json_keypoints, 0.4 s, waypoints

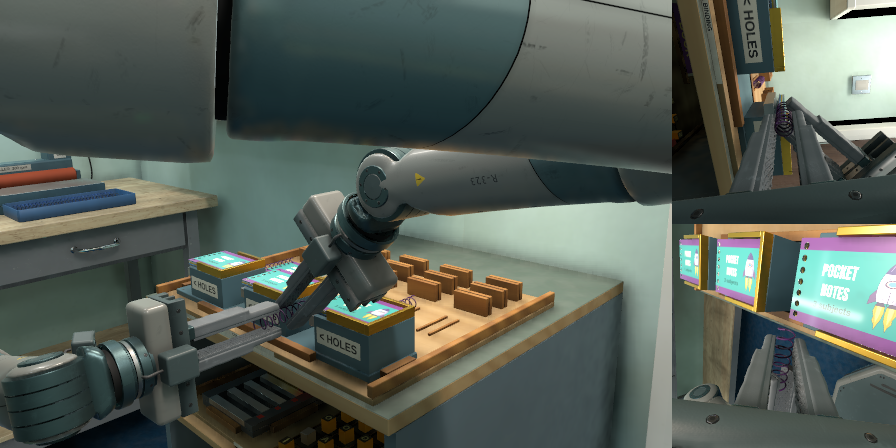R 488 61 82, 0 71 -71, 0 -71 -71, 20. L 450 64 78, 100 0 0, 0 7 100, 20. Base. Camera 42 -500 360, 67 71 -23, 72 -69 -3
{"right": {"points": [487.6, -23.9, 166.6, 488.0, 75.0, 95.8, 487.9, 46.9, 67.7]}, "left": {"points": [329.6, 64.1, 78.3, 449.7, 65.0, 97.7, 449.5, 62.1, 58.2]}, "base": [0.0, 0.0, 0.000]}

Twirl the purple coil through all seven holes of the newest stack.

{"right": {"points": [487.8, -24.8, 167.4, 488.1, 81.2, 103.6, 488.1, 38.9, 61.4]}, "left": {"points": [329.6, 64.3, 78.1, 449.7, 65.2, 96.8, 449.6, 62.4, 58.8]}, "base": [0.0, -0.1, 0.000]}
